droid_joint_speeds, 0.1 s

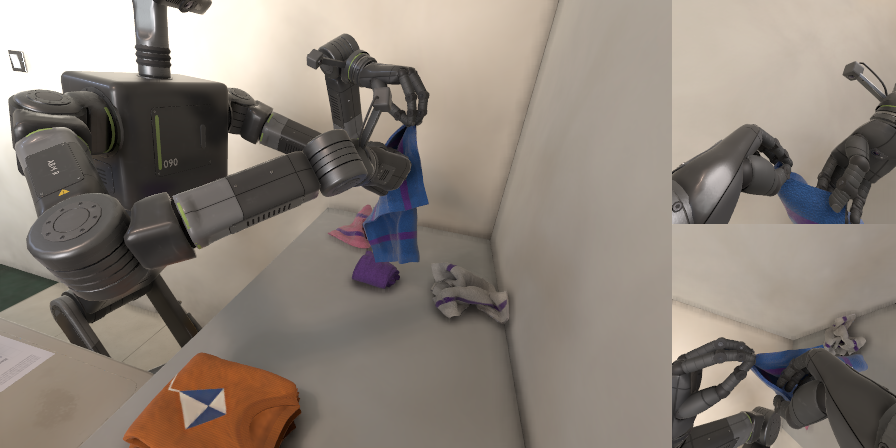R joints 76 25 -61 86 -58 44 -116, 494 92 1165, -50 86 5, 78 48 -40, 12, tips 16 37 122, 21 62 124, 4 64 125, -12 62 122, -28 64 109. L joints 69 23 -25 119 31 -96 30, 527 119 1222, 55 -15 -82, -79 21 -57, 0, tips 15 -48 121, 21 -56 125, 4 -59 125, -13 -53 122, -28 -55 109. Torso joints 289. Base. Camera 715 -563 1304, -38 83 -40, 89 45 9

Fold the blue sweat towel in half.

[0.00, 0.00, 0.00, 0.00, 0.00, 0.00, 0.00, 0.88, 0.003, 0.064, -0.018, 0.000, -0.025, -0.010, 0.000, 0.000, 0.000, 0.000, -0.013, 0.000, -0.001, -0.014, 0.000, 0.00, 0.00, 0.00, 0.00, 0.00, 0.00, 0.00, 1.00, 0.000, 0.000, 0.000, 0.000, 0.000, 0.000, 0.000, 0.000, 0.000, 0.000, 0.000, 0.000, 0.000, 0.000, 0.000, 0.000, 0.000, 0.000, 0.00]
